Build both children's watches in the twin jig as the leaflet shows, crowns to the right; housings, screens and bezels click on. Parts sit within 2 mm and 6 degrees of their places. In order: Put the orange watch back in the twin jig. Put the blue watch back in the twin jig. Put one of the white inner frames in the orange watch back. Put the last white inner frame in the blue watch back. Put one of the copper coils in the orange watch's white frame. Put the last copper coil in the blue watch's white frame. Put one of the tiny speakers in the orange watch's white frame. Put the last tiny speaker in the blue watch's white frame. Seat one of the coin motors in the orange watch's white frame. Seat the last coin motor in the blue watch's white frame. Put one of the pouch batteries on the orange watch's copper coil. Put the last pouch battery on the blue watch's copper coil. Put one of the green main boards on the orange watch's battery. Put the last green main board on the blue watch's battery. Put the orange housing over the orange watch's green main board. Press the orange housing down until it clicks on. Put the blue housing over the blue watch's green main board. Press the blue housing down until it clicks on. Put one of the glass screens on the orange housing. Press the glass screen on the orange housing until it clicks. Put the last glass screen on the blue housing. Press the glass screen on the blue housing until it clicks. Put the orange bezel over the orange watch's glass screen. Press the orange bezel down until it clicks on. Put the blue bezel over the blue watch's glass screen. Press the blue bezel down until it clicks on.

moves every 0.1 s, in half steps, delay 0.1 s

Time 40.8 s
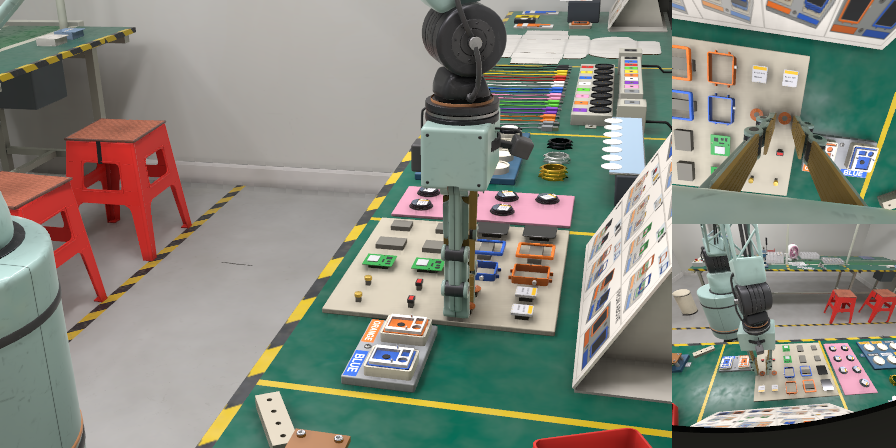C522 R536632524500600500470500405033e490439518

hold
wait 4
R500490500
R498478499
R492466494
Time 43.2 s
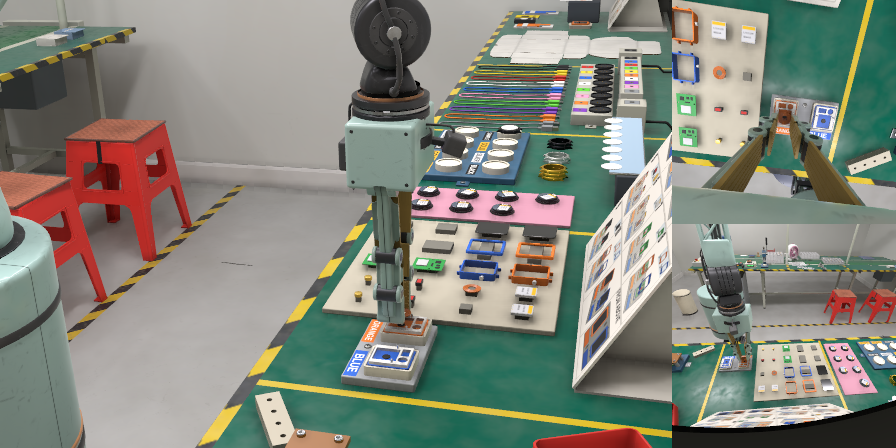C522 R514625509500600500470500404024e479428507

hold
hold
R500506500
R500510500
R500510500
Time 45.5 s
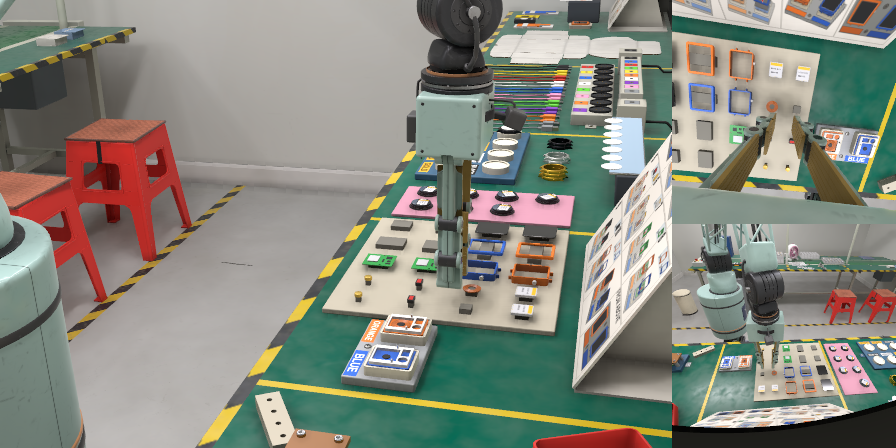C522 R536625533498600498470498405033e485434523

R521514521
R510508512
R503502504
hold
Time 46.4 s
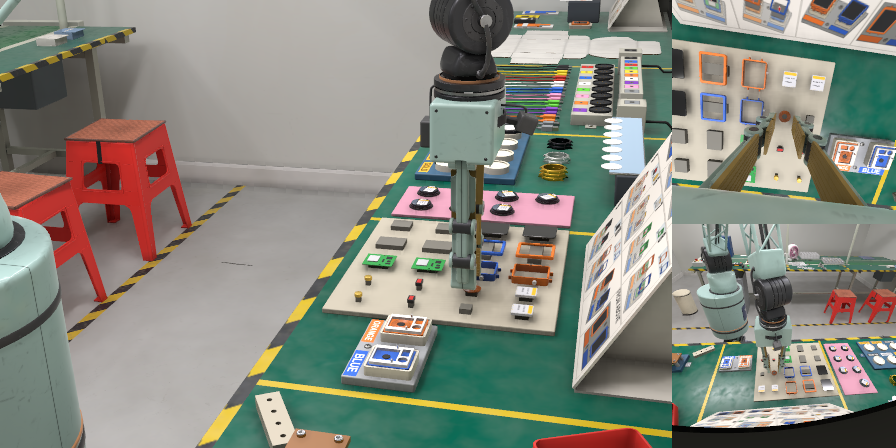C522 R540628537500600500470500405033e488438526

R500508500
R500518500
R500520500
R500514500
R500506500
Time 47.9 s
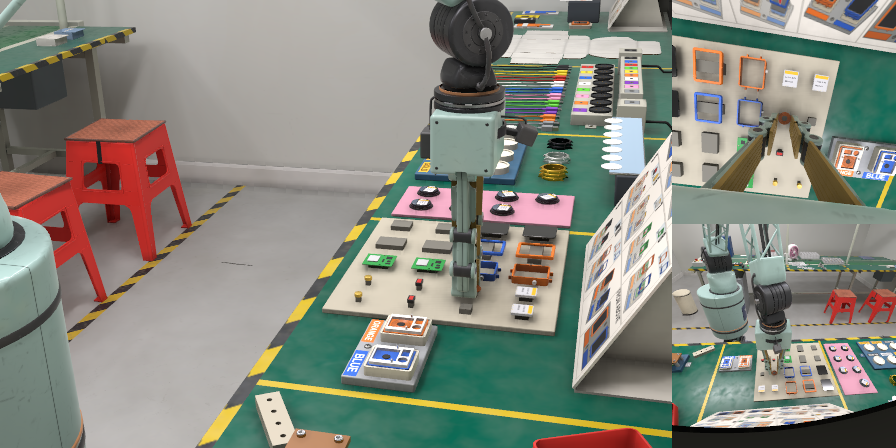C522 R540632537500600500471500404024e491441527

R494466490
R486462480
R473466460
R461474443
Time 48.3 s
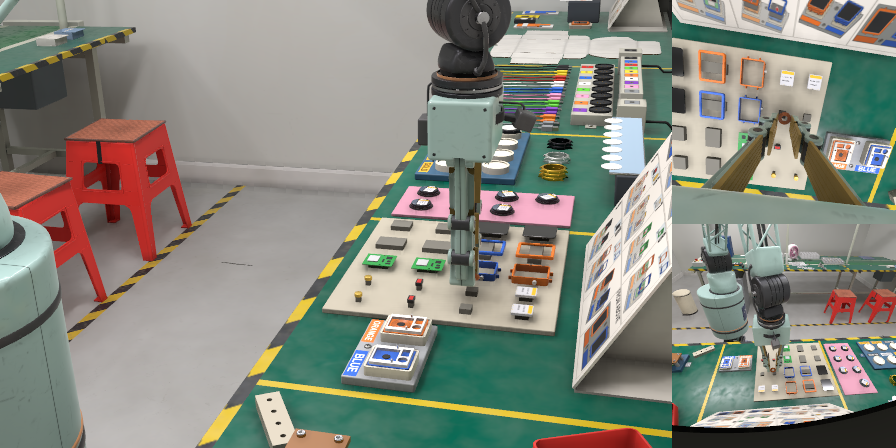C522 R539626535500600500471500404024e486436525

R452488425
R445496417
R440500413
R440500413
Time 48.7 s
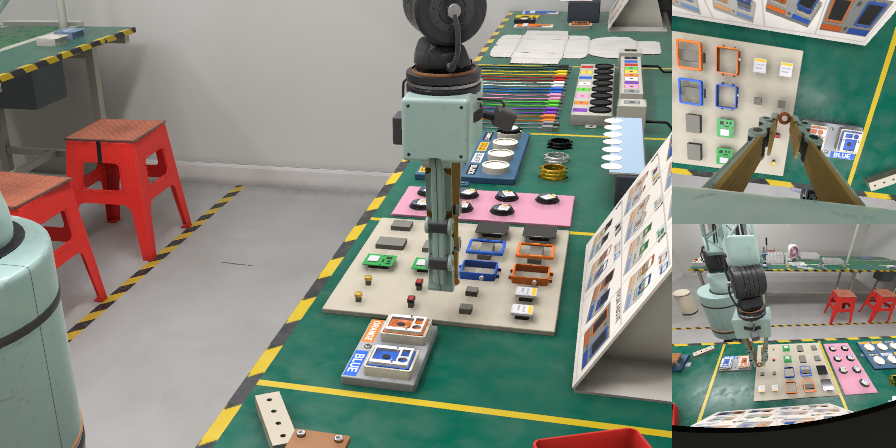C522 R529622521501600501471501404024e481430515

R440500413
R442502414
R446504420
R454508431
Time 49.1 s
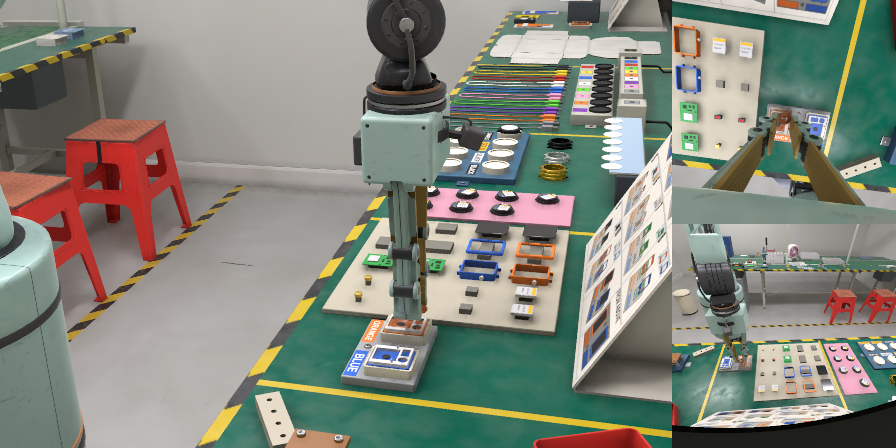C522 R517622502501600501471501404024e477426502

R464514447
R476514463
R484512479
R493508488
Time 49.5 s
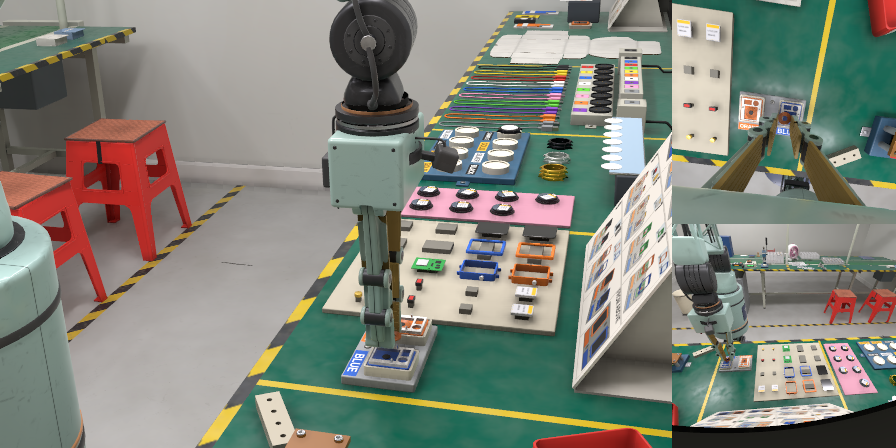C522 R509624491501600501471501404024e476426493

R498504495
hold
hold
hold
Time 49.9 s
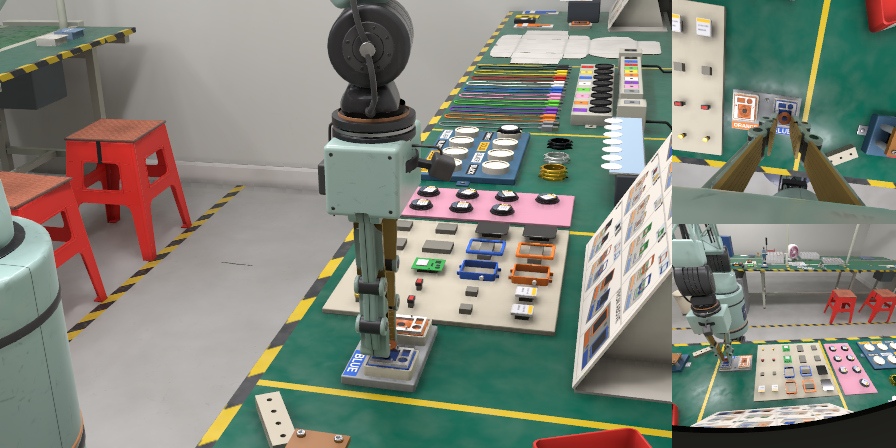C522 R508625489500600500471500404024e477427492

hold
hold
hold
R500506500
R500510500
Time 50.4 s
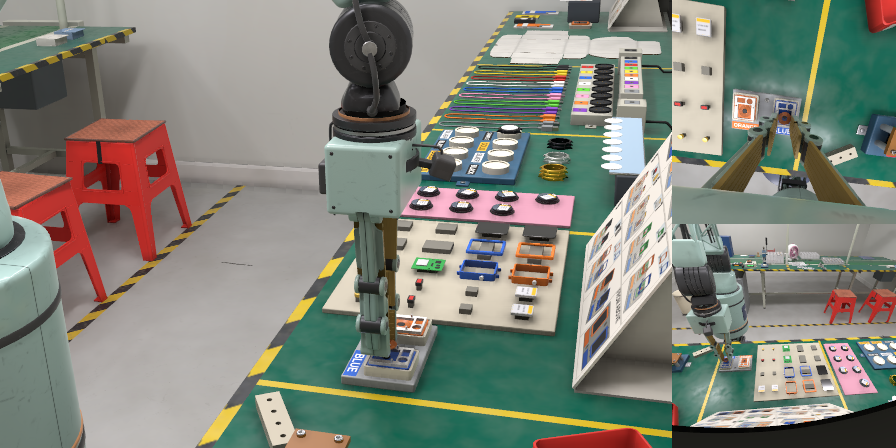C522 R508625489500600500471500404024e477427493

R500510500
R499504502501500498506
R500502500
R498502499500500500500
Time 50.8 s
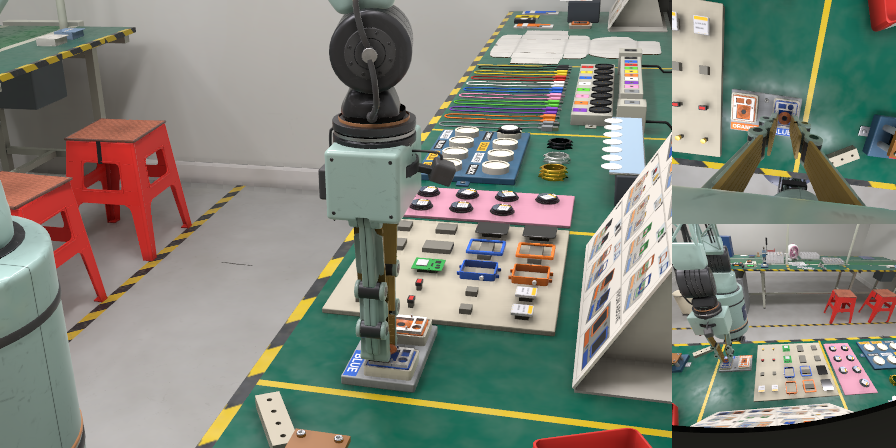C522 R508627489500600500471500404024e478428492

hold
R500500500
hold
hold
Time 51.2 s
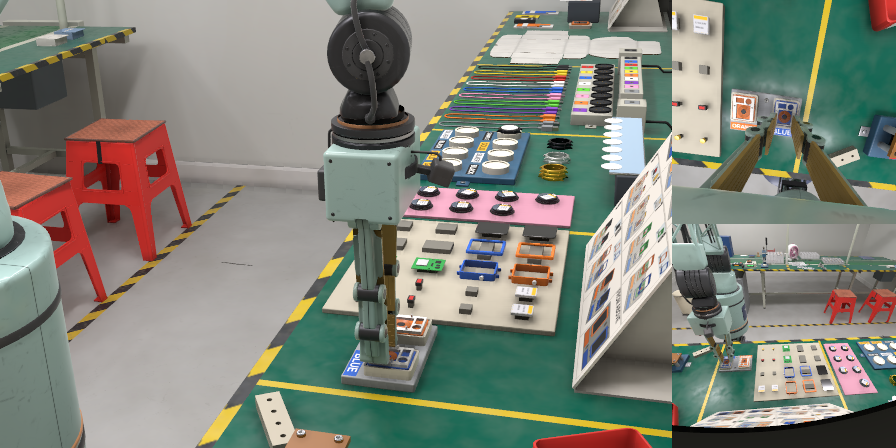C522 R508627489500600500471500404030e479428492

hold
R500490500
R501482503
R504478511
R509482522500500500492
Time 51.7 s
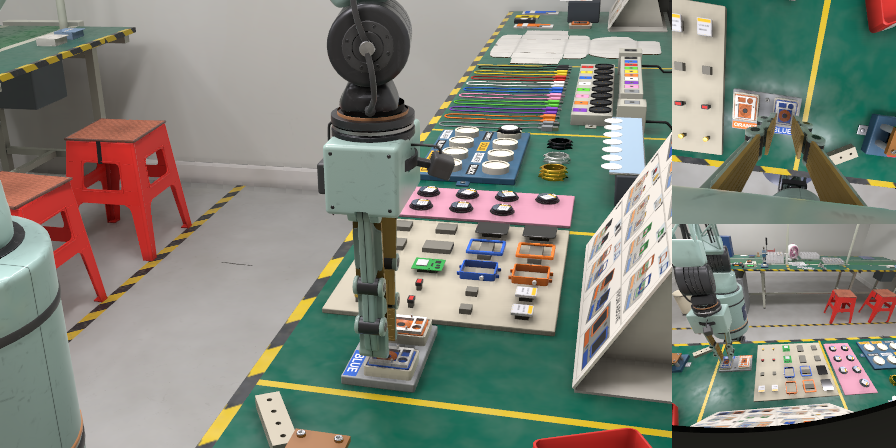C522 R508625489500600500471500404030e477427493

R515486541
R521488557
R528494574
R530500584
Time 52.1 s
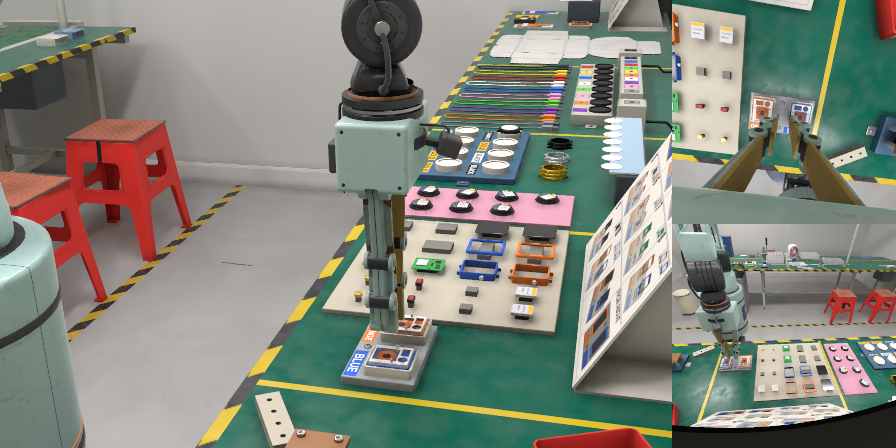C522 R512622499500600499471499404022e475425499

R534506590
R532510589
R529516581
R525520571
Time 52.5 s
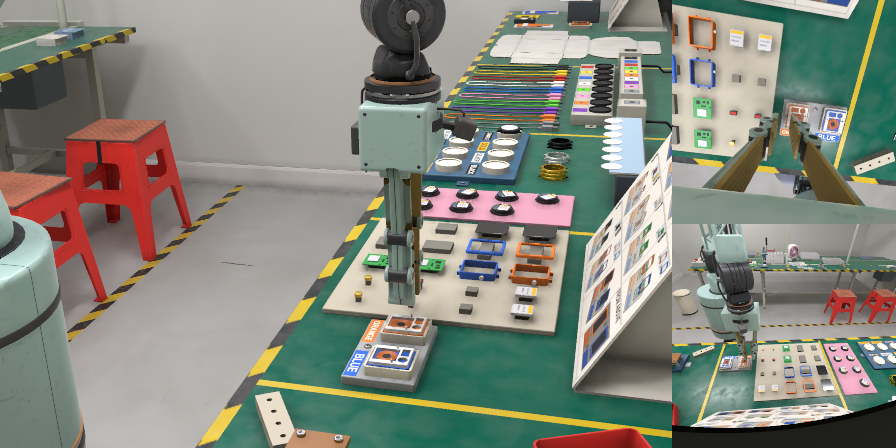C522 R518623517500600498471498404022e478427513

R522520555
R515518538
R509512522
R504506511
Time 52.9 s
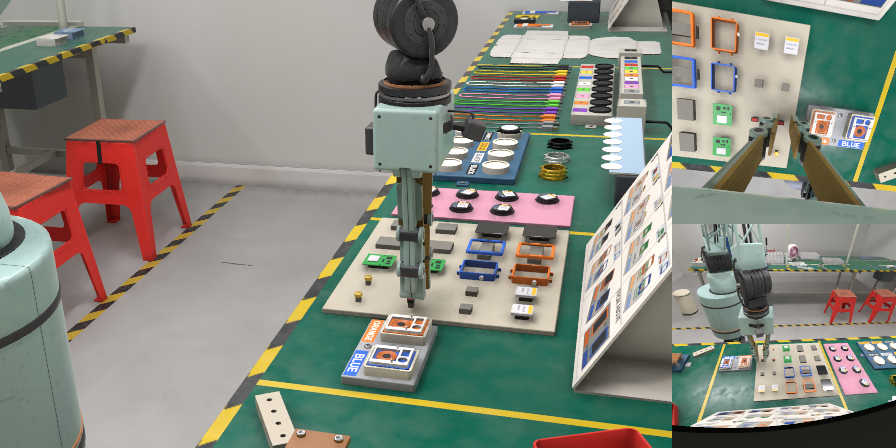C522 R522627527500600499471499404022e482431521

R502502505
hold
R500500500
hold
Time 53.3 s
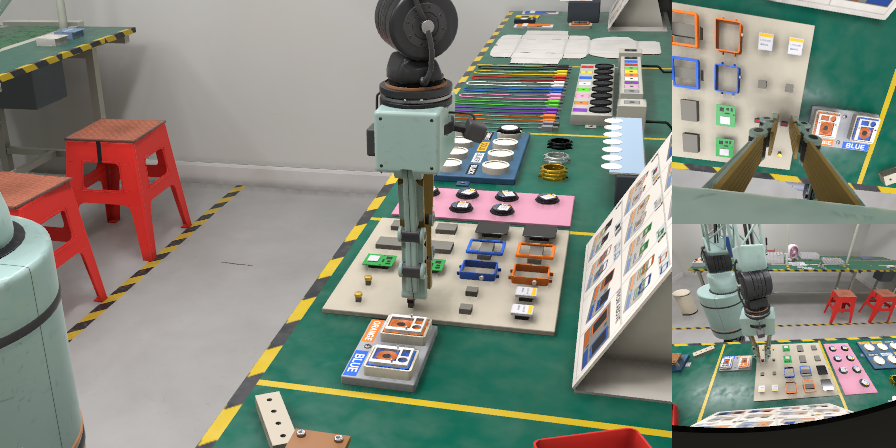C522 R523627528500600500471500404022e482432522

hold
hold
hold
R500508500500504500500
R499516497500506500500
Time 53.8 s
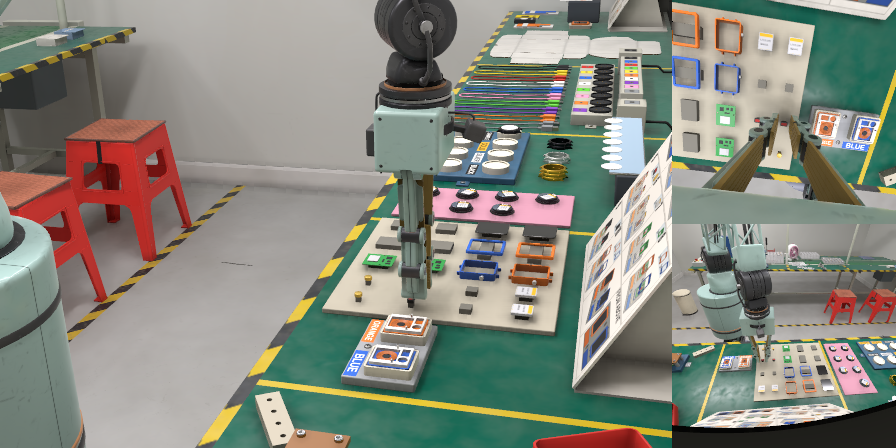C522 R523627528500600500471500404022e482432522

R499518497
R498512499
R500506500
R502504501
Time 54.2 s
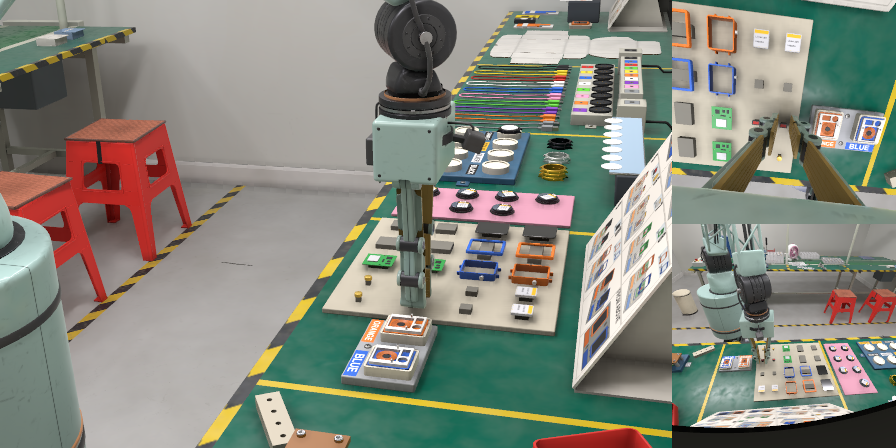C522 R522631528500600500469500405022e485434522

hold
R500500500500500500490
hold
R500500500
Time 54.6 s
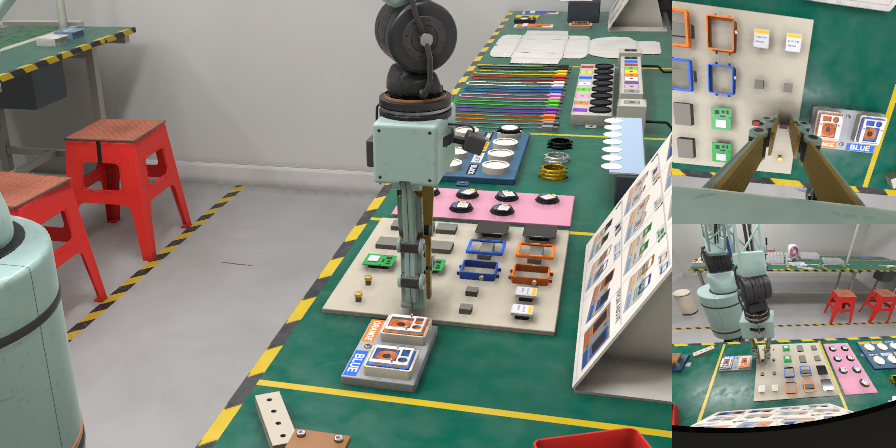C522 R522631528500600500469500405022e485435522

hold
hold
hold
R500490500
R501478498
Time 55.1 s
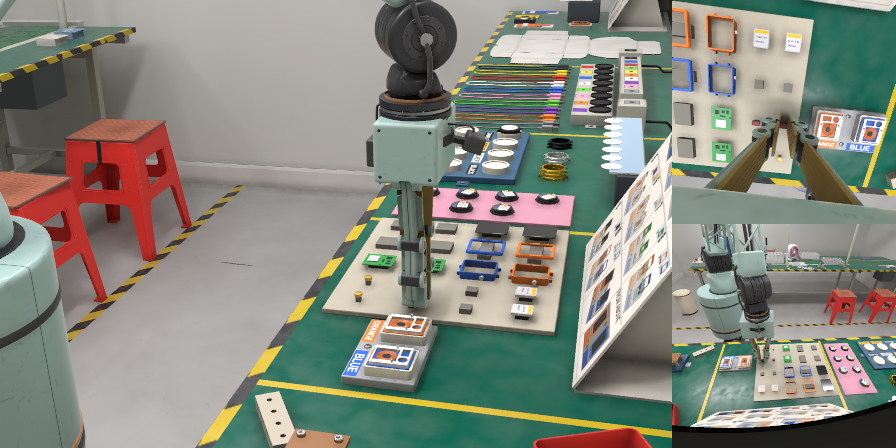C522 R522631528500600500469500405014e485435522

R501468489
R500466478
R500472460
R502480445500498500500
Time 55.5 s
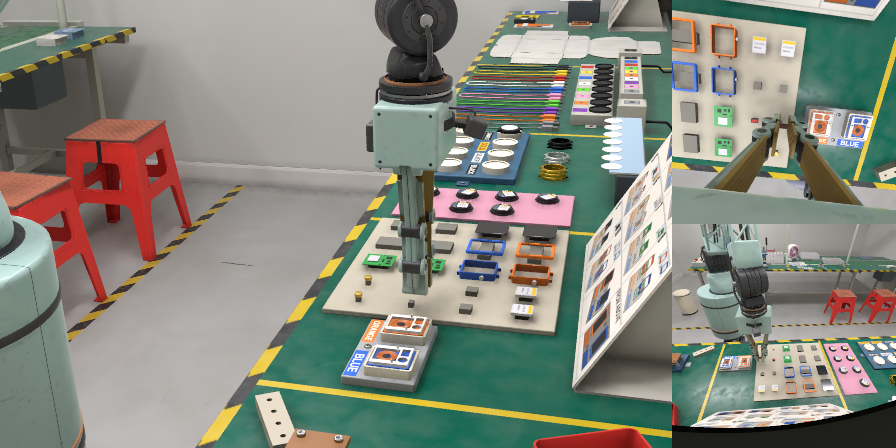C522 R523624525500600500469500405014e481430520

R503496435
R503506435499498502500
R502512445
R501514462498498499500
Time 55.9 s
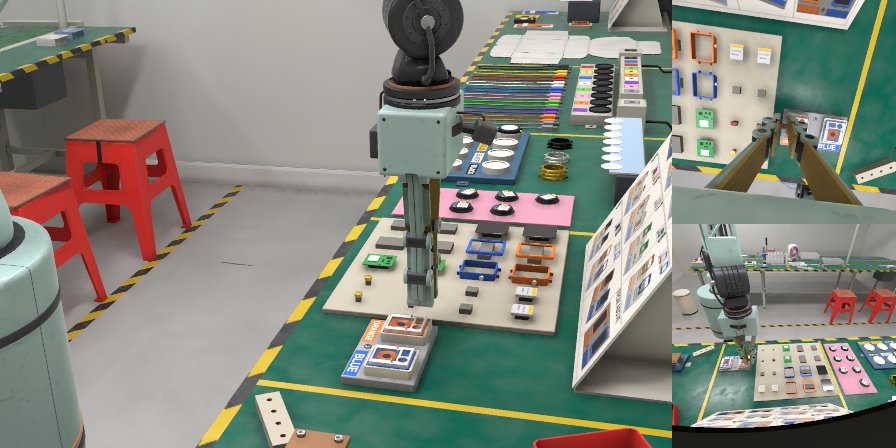C522 R523624512500600501470501405014e480429510

R500510478
R499506488
R500502496
hold
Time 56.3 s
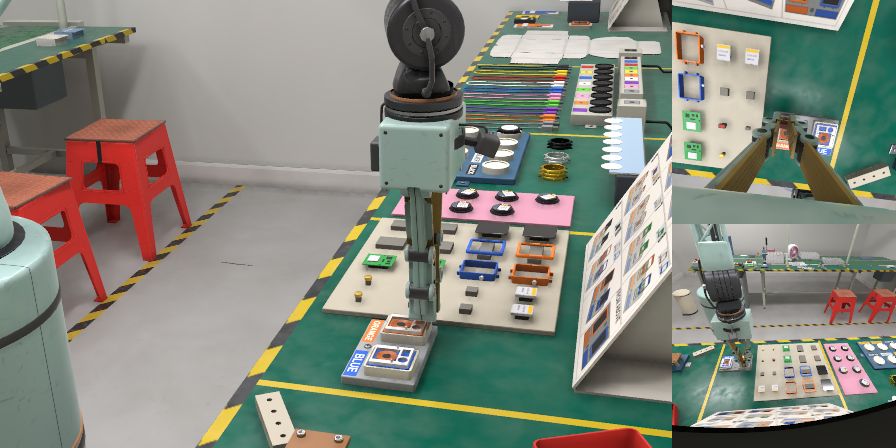C522 R523626508500600501471501404014e482430506

hold
hold
hold
hold
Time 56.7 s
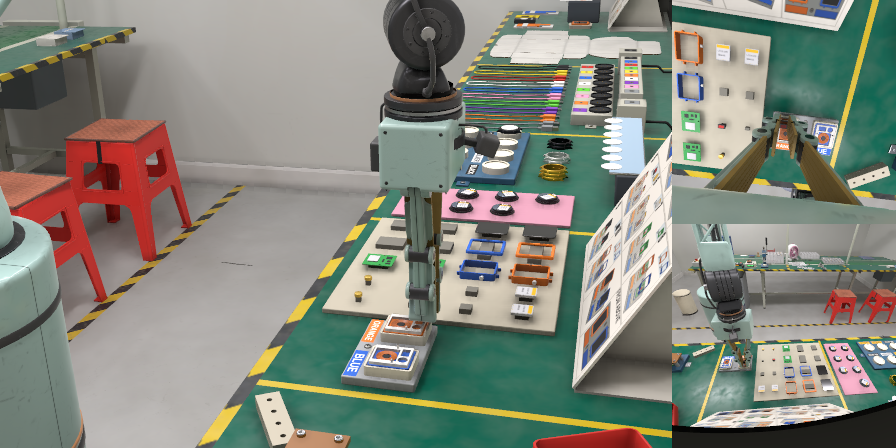C522 R523626508500600500471500404014e482430506

hold
R500506500
R500512500
hold
R500504500499500502506
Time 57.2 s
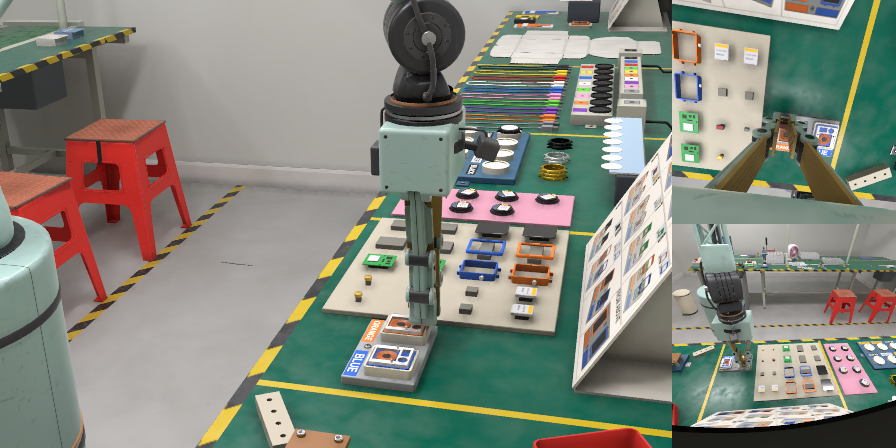C522 R523627508500600500471500404014e483431507

R500502500
hold
hold
hold
hold
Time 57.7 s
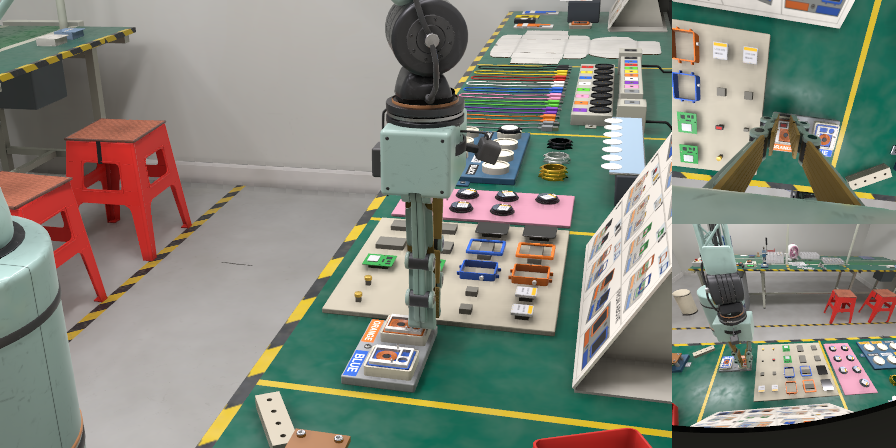C522 R523627508500600500471500404021e484432507

R500490500
R502482501
R501478512
R504480524500498500503
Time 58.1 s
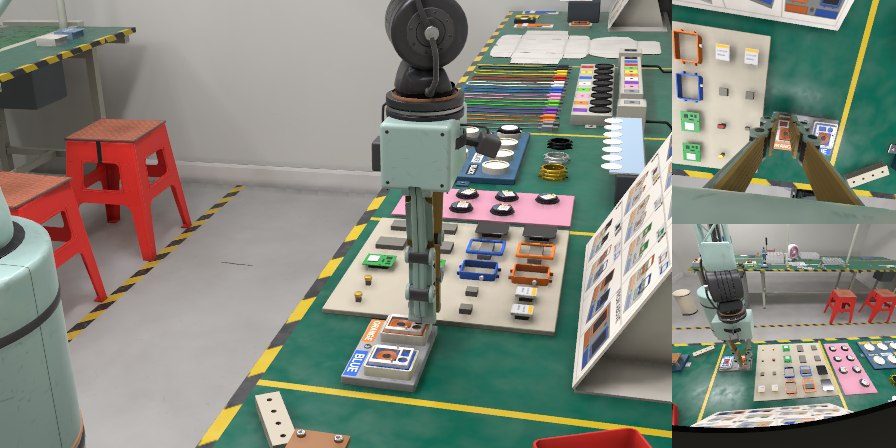C522 R523625508500600500471500404021e482431507

R504484546500498500503
R506490565500498500503
R508500584500496500500
R508506593
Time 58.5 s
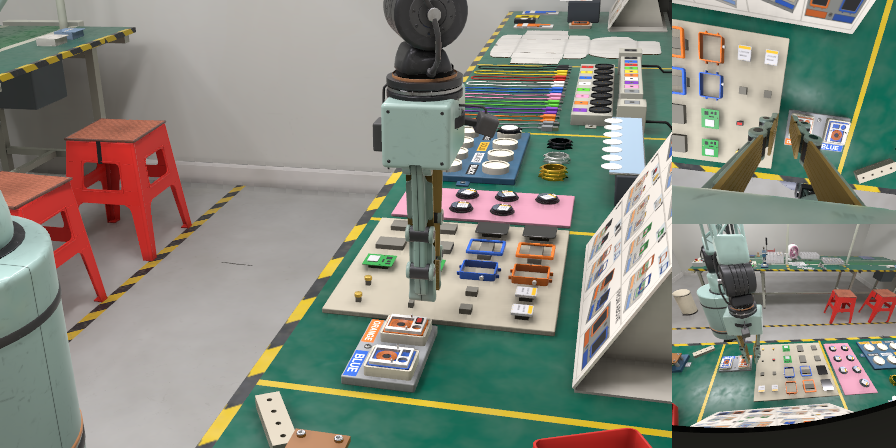C522 R524622519500600499472499404024e479429513

R507514590
R506518579503498499500
R506520561504496500500
R503518544
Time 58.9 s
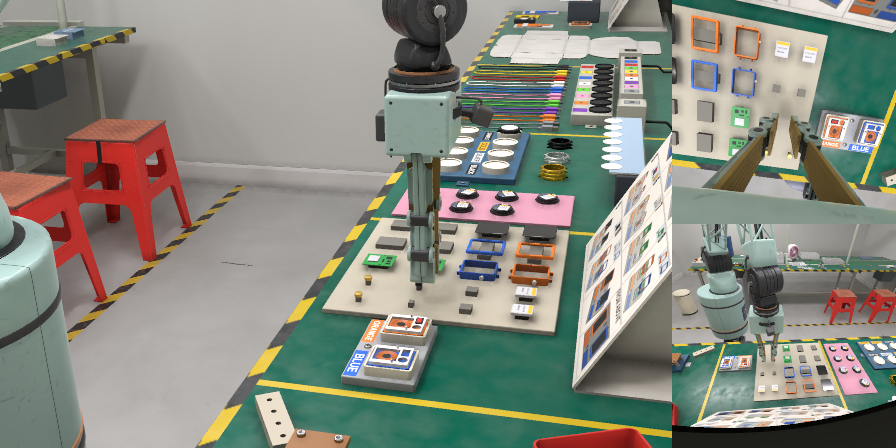C522 R526625536500600498474498403024e481431526

R503514526
R500508513
hold
R500500500
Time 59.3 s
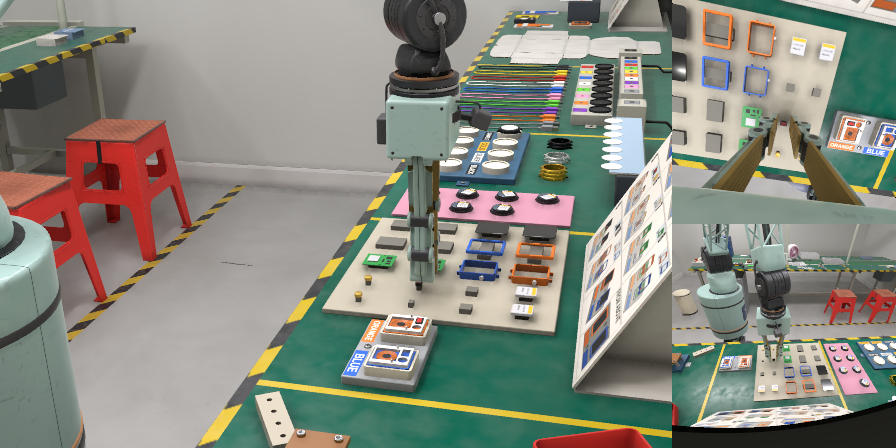C522 R526628541500600499475499403024e483434531

hold
hold
hold
hold
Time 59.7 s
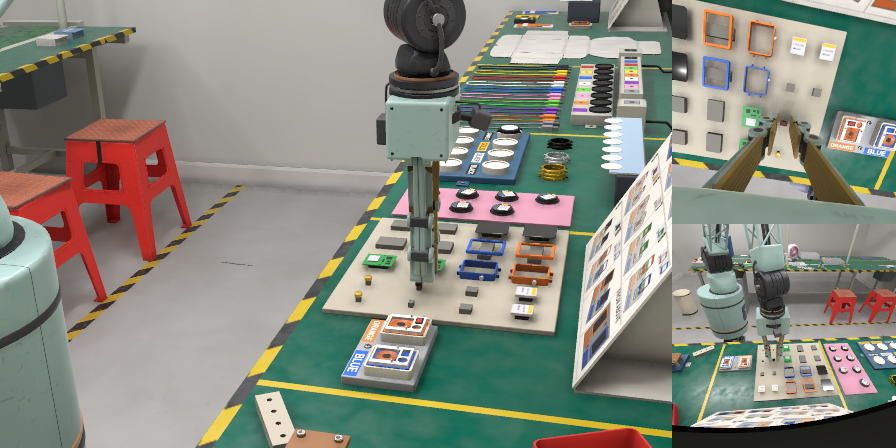C522 R526627541500600500475500403024e483434530

hold
R501508498500504500500
R501516498500510500500
R501518498
R500512500
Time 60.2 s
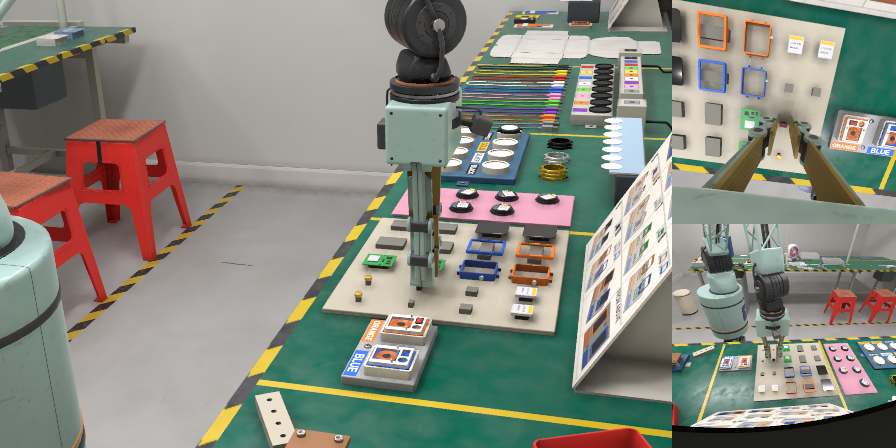C522 R526630541500600500471500404024e484435530

R500506500
R500504500
hold
R500502500500500500489
hold
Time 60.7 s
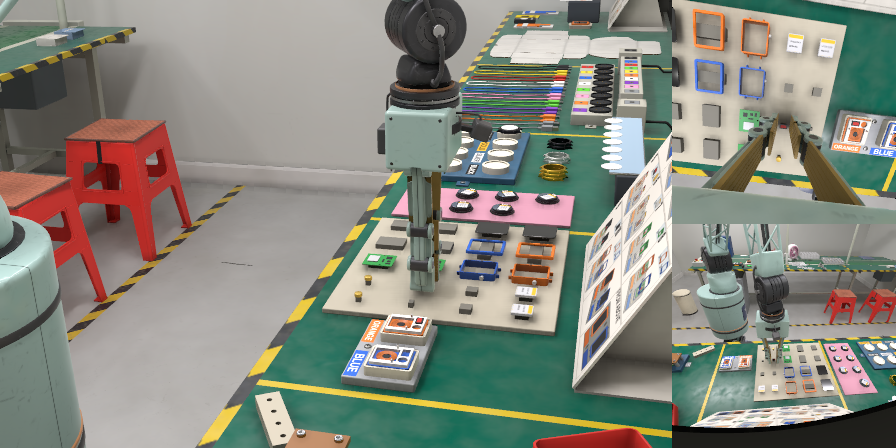C522 R526631541500600500471500404024e485436530

hold
hold
hold
hold
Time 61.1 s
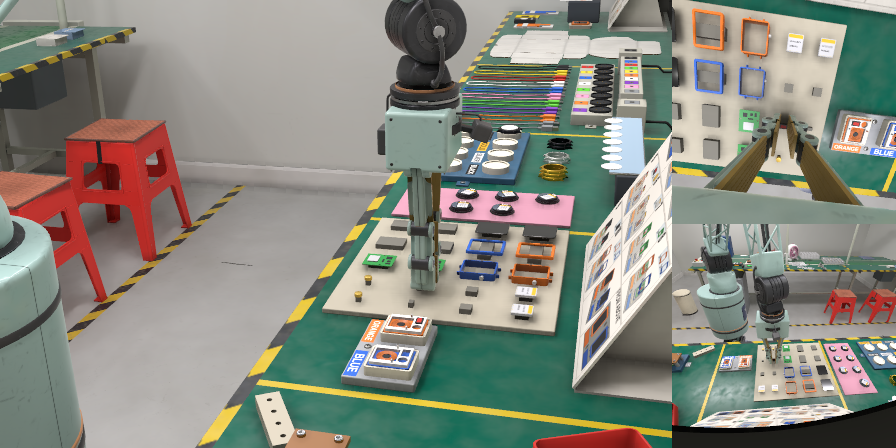C522 R526631541500600500471500404014e485436531

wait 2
R500488500
R499478497
R496468489
R496466476
R494470457
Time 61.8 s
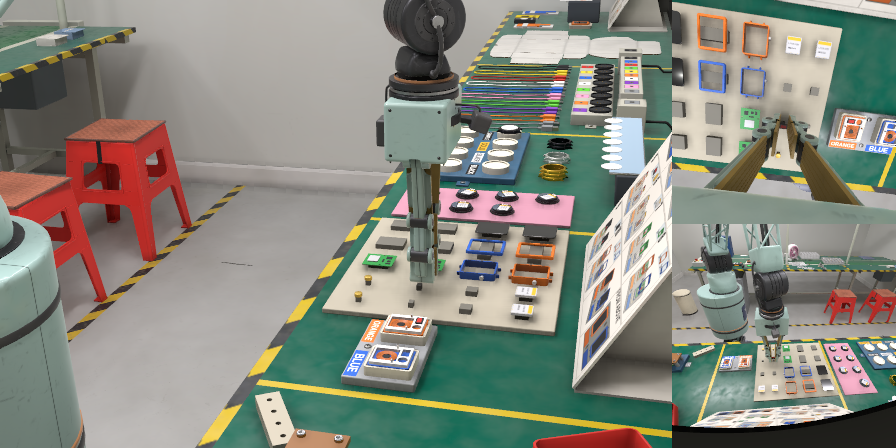C522 R526627540500600500471500404014e482433529

R491480437
R486492420
R483496407
R483500403
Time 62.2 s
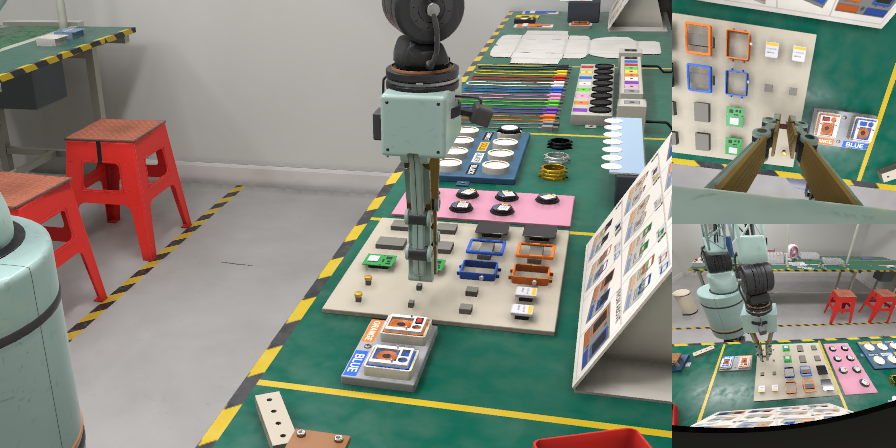C522 R524622528500600501471501404014e479429520

R483500403
R483500403
R484502405
R485506412
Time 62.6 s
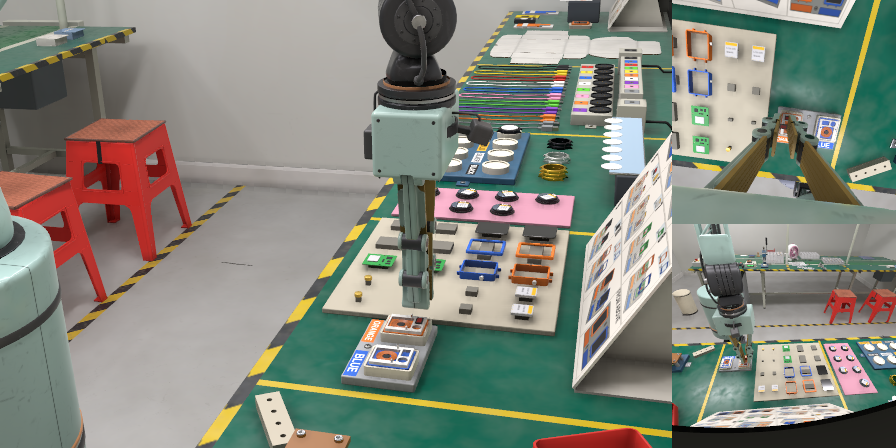C522 R521622508500600502471502404014e478428505

R489508423
R492512440
R493512459
R494510475
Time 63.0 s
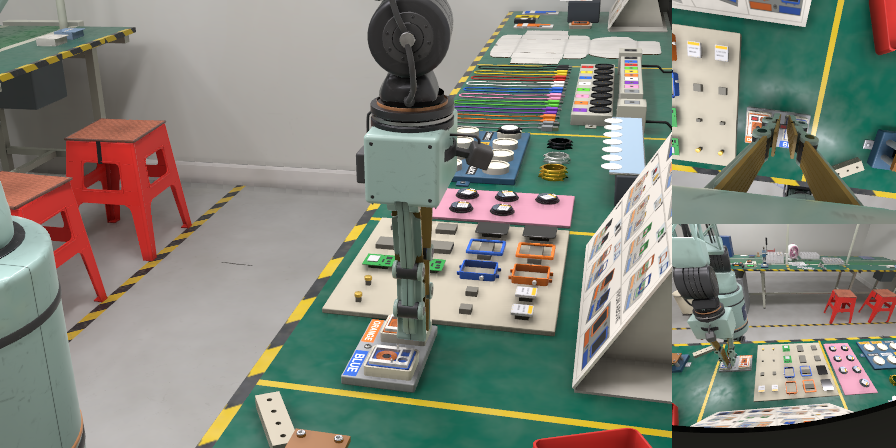C522 R518624492500600502471502404014e479428494

R497506487
R498504495
hold
hold
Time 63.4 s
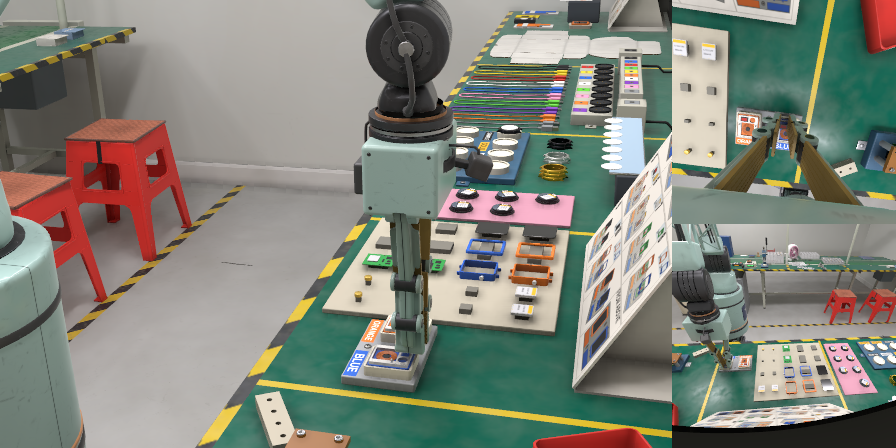C522 R518625488500600501471501404014e480429492

hold
hold
hold
hold
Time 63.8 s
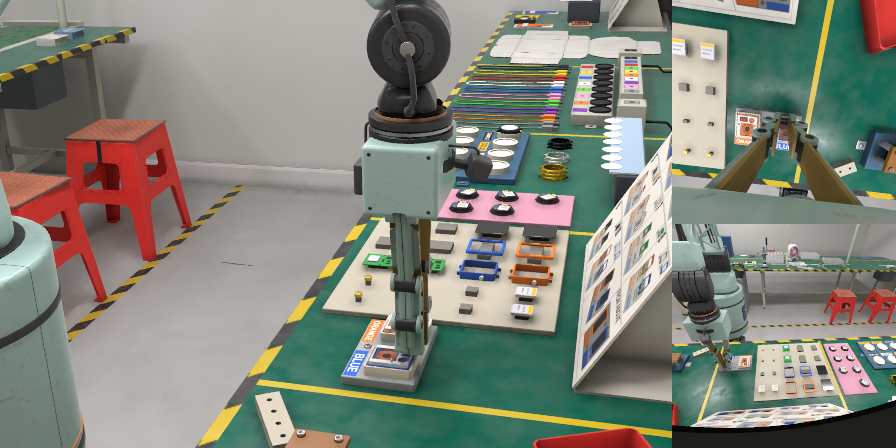C522 R517626488500600500471500404014e480429492

R502506501
R502512501
R500510500
R500504500500500500506
hold
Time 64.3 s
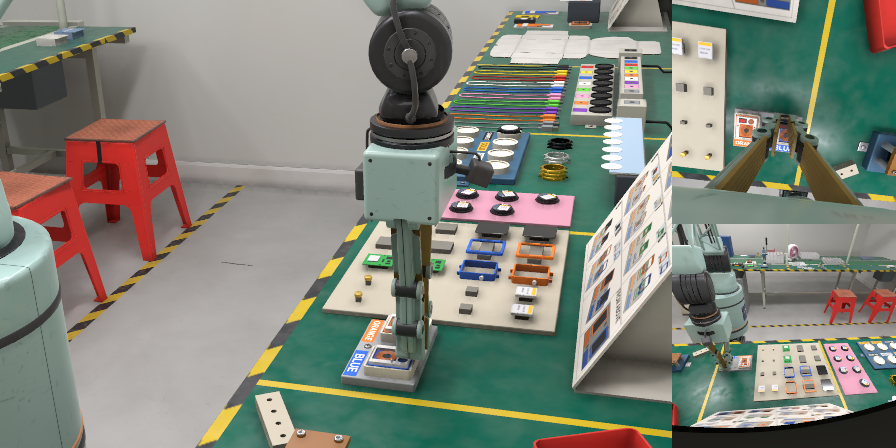C522 R518627488500600500471500404014e481431492

hold
hold
hold
hold
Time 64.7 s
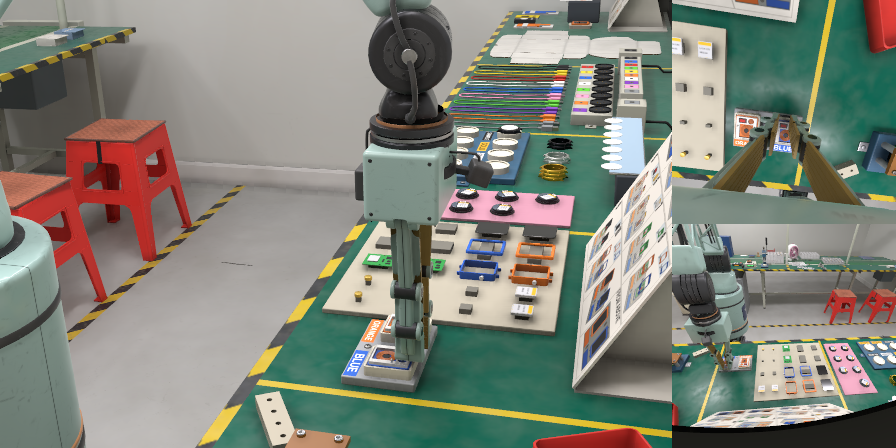C522 R518627488500600500471500404021e481431492

R500492500
R499484502
R496478512
R492480525500500500497
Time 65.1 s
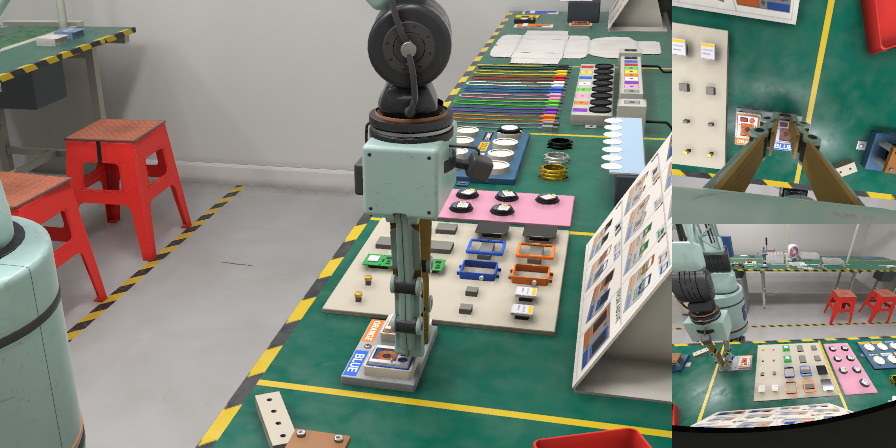C522 R518625488500600500471500404021e480429492

R485484548
R480488568
R477494587
R475500597
